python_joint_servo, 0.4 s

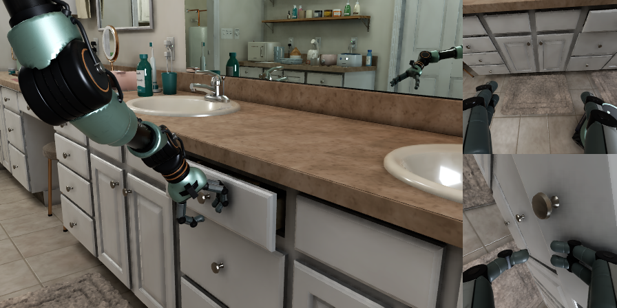R joints -12 24 77 -6 -40 76, 417 -504 7, 44 -40 -81, 34 -76 56, 29, tips 0 -24 129, 12 23 131, -12 23 131. L joints -15 38 95 82 -46 21, 473 307 160, 56 -54 -63, -74 -67 -8, 126, tips 0 75 145, 12 -74 147, -12 -74 147. Torso joints 773. Camera -545 -671 407, 96 12 -25, 12 -99 0
right.servo_j([-0.209, 0.426, 1.337, -0.112, -0.698, 1.334])
right.gripper.move(0.029)
right.move_thumb(0.000, -0.024, 0.129)
right.move_index(0.012, 0.023, 0.131)
right.move_middle(-0.012, 0.023, 0.131)
left.servo_j([-0.255, 0.656, 1.663, 1.427, -0.805, 0.360])
left.gripper.move(0.126)
left.move_thumb(0.000, 0.075, 0.145)
left.move_index(0.012, -0.074, 0.147)
left.move_middle(-0.012, -0.074, 0.147)
torso.move(0.773)

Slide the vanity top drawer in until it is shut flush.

right.servo_j([-0.103, 0.443, 1.217, -0.065, -0.693, 1.316])
right.gripper.move(0.030)
right.move_index(0.012, 0.026, 0.131)
right.move_middle(-0.012, 0.022, 0.130)
left.servo_j([-0.256, 0.657, 1.664, 1.427, -0.805, 0.360])
